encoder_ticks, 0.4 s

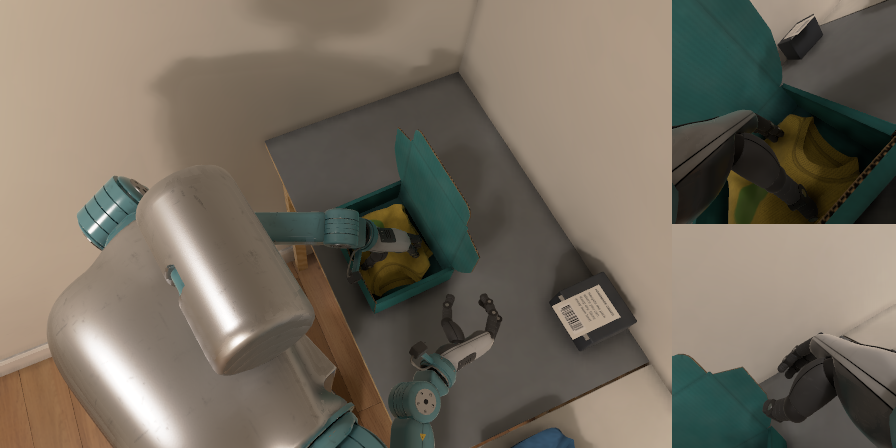R joints -11 35 -27 130 -41 -40 145, 436 -168 182, 70 67 -26, 69 -72 0, 45, tips 15 16 124, 21 76 125, 4 77 125. L joints 24 14 -47 100 8 -66 24, 448 26 26, 3 -1 -100, -89 45 -3, 96, tips 15 11 123, 21 -105 125, 4 -106 125. Torso joints 345. Base. Camera 15 -260 1254, 30 32 -90, 73 -69 0
1928,2448,1735,3523,1579,1595,3701,45,15,16,124,21,76,125,4,77,125,2316,2203,1515,3185,2136,1295,2321,96,15,11,123,21,-105,125,4,-106,125,345,0,0,2048

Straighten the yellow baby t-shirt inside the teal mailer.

1929,2448,1735,3523,1579,1595,3701,45,15,16,124,21,76,125,4,76,125,2313,2198,1516,3177,2125,1300,2328,96,15,11,124,21,-105,125,4,-105,126,344,0,0,2048
